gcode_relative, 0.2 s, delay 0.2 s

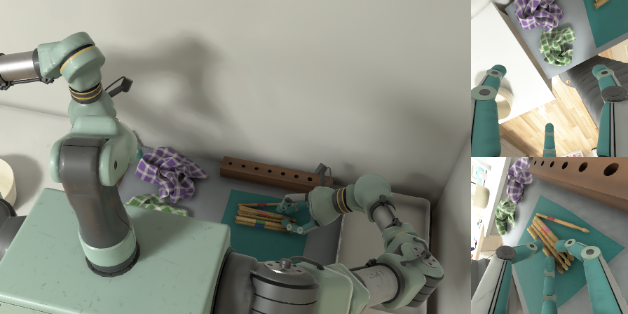R 514 -177 40, 2 79 -62, -1 -62 -79, 24, tips 0 -20 146, 18 10 146, -17 10 147. L 397 218 317, 0 0 -100, 0 -100 0, 142, tips 0 82 147, 71 -41 147, -71 -41 147. Camera -302 -239 1205, 63 15 -76, 24 -97 0

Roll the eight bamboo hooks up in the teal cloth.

T1 G91 G1 X0.2 Y-2.8 Z16.7 A0.0 B0.0 C0.0 S24.2
